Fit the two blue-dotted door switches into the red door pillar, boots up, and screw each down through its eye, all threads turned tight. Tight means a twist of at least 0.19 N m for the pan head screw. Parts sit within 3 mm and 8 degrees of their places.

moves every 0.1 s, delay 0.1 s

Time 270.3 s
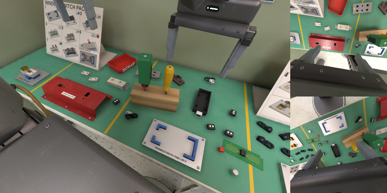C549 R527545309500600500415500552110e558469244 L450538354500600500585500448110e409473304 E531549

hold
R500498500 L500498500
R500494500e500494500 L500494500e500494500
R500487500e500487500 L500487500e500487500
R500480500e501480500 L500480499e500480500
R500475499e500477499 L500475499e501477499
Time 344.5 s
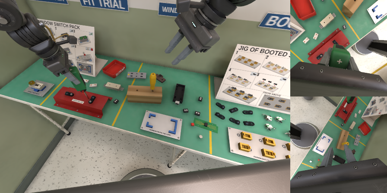C553 R519564335455588512458467584035e611502307 L427599347521597509537501407042e373520295 E494553

hold
hold
hold
L500505500500500500500
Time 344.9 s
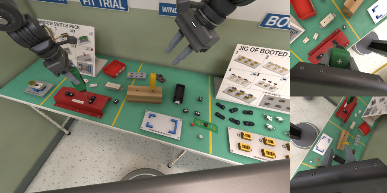C553 R519564335455588512458467584035e611502307 L427599347521597509537501407042e373520295 E494553

hold
hold
hold
hold
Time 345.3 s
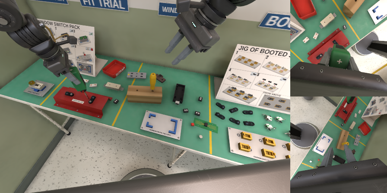C553 R519564335455588512458467584035e611502307 L427599347520597509539501408042e372521295 E494553

L500502500500501500500
L500500500500499500500
L500498500500498500500
L500496500500498500500
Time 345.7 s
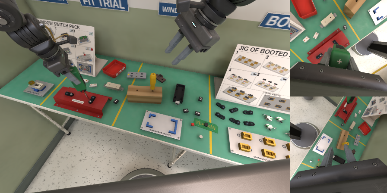C553 R519564335455588512458467584035e611502307 L427599347520597509540500408042e373520295 E494553

L500494500
L500492500
L500492500500500500500
hold
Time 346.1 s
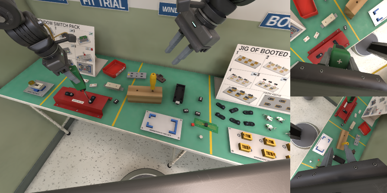C553 R519563335455588512458467584035e611502307 L427597347520597510542500409042e373520294 E494553

hold
hold
L505492500500502500500
L512485500500504500500
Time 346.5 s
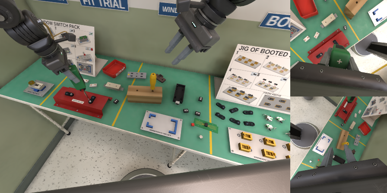C553 R519564335455589512458467584035e611502307 L427597347520597509542500409042e373519294 E494553

L526480503500508500500e519485509
L540482506500512500500e529484516
L553486511500513500500e540486523
L561490513500512500500e548490527
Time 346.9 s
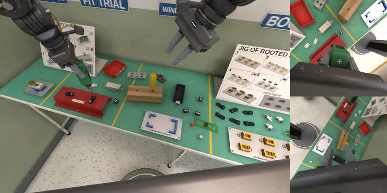C553 R520564335455589512458467584035e611502307 L438591348521597507530500405042e380515298 E494553

L565493514500511500500e553493528
L566493515501511500500e556494525
L565493515501511499500e559495522
L564495515501511499500e561497519
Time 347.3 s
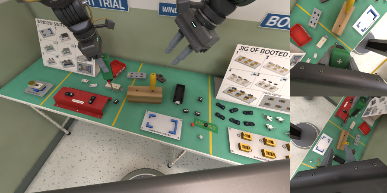C553 R519564335455589512458467584035e611502307 L463588354522598503516500401042e399512308 E494553

L559498515500512500500
L554501514500513500500
L539506511500512500500
L525508507501509499500
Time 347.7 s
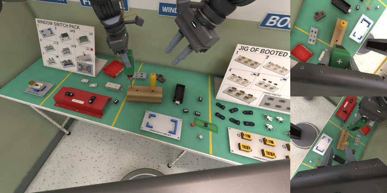C553 R519564335455588512458467584035e611502307 L485588359522597499499499400042e423511314 E494553

L510506503501505499500
L502502500
hold
L500499500
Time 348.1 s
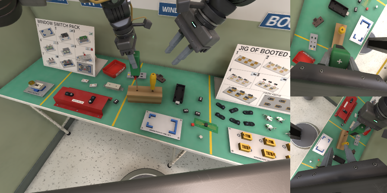C553 R519564335455589512458467584035e611502307 L490590361523597498493500400042e431514316 E494553

hold
hold
hold
hold
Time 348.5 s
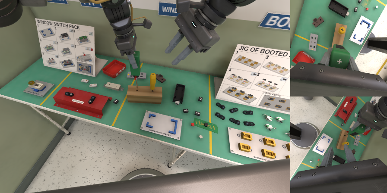C553 R519564335455588512458467584035e611502307 L490590361523597498493500400042e430514316 E494553

hold
hold
L500498499
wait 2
L500502499500500501500
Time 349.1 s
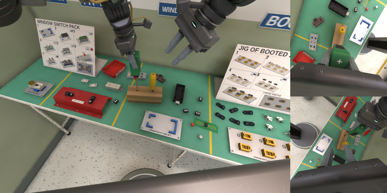C553 R519564335455588512458467584035e611502307 L490590361523597498493500400042e430514316 E494553

L499506499
L500512499
L499515499
L499521499
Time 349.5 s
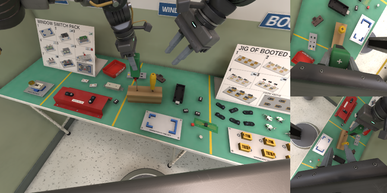C553 R519564335455588512458467584035e611502307 L490594361522598498493500400042e430515316 E494553

L499526499
L500529499
L500528500
L500521500
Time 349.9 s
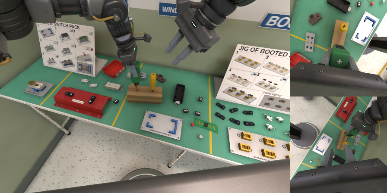C553 R519564335455588512458467584035e611502307 L490604360522598499493500400042e429521319 E494553

L500514499
L500506499
hold
hold
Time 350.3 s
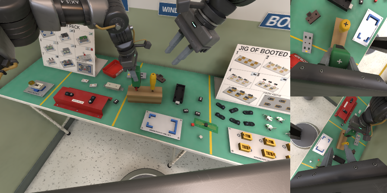C553 R519564335455588512458467584035e611502307 L490609361522598499493500400042e429526320 E494553

hold
L499499499500500500520
hold
hold
hold
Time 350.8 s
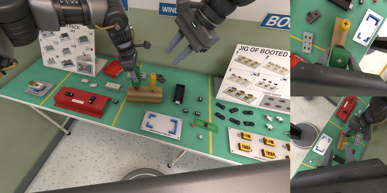C553 R519564335455588512458467584035e611502307 L489609360522598499493500400059e429526320 E494553

hold
hold
L499495500
L497485500e499487496
L494474500
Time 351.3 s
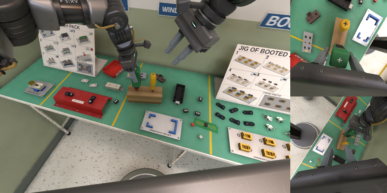C553 R519564335455588512458467584035e611502307 L489608360522598498493500400062e429525320 E494553

L492465500
L491460500
L491458501
L491462501
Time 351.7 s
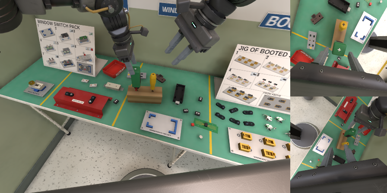C553 R519564335455588512458467584035e611502307 L486595361522598499493500400062e427517317 E494553

L492466501
L494476500
hold
hold
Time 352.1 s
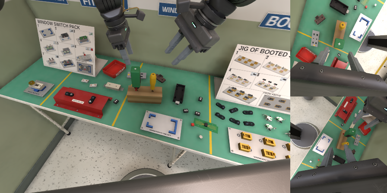C553 R519564335455588512458467584035e611502307 L483583361522598499493500400062e427509314 E494553

hold
L500500500
hold
hold
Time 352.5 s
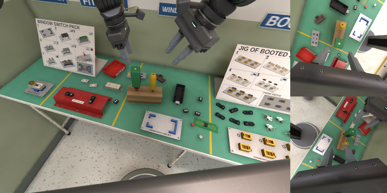C553 R519564335455588512458467584035e611502307 L483583361522598499493500400062e427509313 E494553

hold
hold
hold
hold
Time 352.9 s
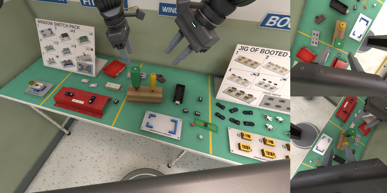C553 R519564335455588512458467584035e611502307 L483583361522598499493500400062e427509313 E494553

hold
hold
hold
hold
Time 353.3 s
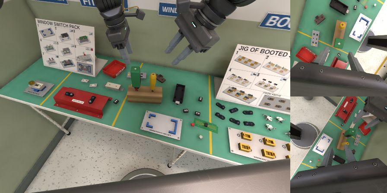C553 R519564335455588512458467584035e611502307 L483583361522598499493500400062e427509313 E494553

done
